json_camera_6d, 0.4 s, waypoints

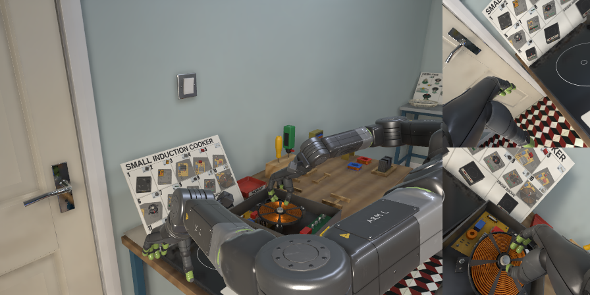R 204 179 1129, 1 95 32, -74 -20 64, 30, tips 15 24 125, 24 69 126, 7 69 126, -10 41 65, -22 40 58. L -107 267 756, 2 95 32, 66 23 -71, 96, tips 15 12 123, 21 -106 124, 4 -106 125, -13 -107 122, -28 -104 102. Base. Camera 627, -2 -95 -32
{"right": {"position": [0.204, 0.179, 1.129], "rotation": [-0.669, 0.246, -0.701, -0.743, -0.203, 0.638], "gripper": 0.030, "thumb": [0.015, 0.024, 0.125], "index": [0.024, 0.069, 0.126], "middle": [0.007, 0.069, 0.126], "ring": [-0.010, 0.041, 0.065], "little": [-0.022, 0.040, 0.058]}, "left": {"position": [-0.107, 0.267, 0.756], "rotation": [0.752, -0.224, 0.620, 0.659, 0.233, -0.715], "gripper": 0.096, "thumb": [0.015, 0.012, 0.123], "index": [0.021, -0.106, 0.124], "middle": [0.004, -0.106, 0.125], "ring": [-0.013, -0.107, 0.122], "little": [-0.028, -0.104, 0.102]}, "base": [0.000, 0.000, 0.000]}

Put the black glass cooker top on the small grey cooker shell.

{"right": {"position": [0.204, 0.176, 1.128], "rotation": [-0.669, 0.246, -0.701, -0.743, -0.201, 0.639], "gripper": 0.030, "thumb": [0.015, 0.024, 0.125], "index": [0.024, 0.069, 0.126], "middle": [0.007, 0.069, 0.126], "ring": [-0.010, 0.040, 0.066], "little": [-0.021, 0.039, 0.060]}, "left": {"position": [-0.108, 0.267, 0.756], "rotation": [0.752, -0.225, 0.620, 0.659, 0.233, -0.715], "gripper": 0.096, "thumb": [0.015, 0.012, 0.123], "index": [0.021, -0.106, 0.124], "middle": [0.004, -0.106, 0.125], "ring": [-0.013, -0.107, 0.122], "little": [-0.028, -0.104, 0.102]}, "base": [0.000, 0.000, 0.000]}
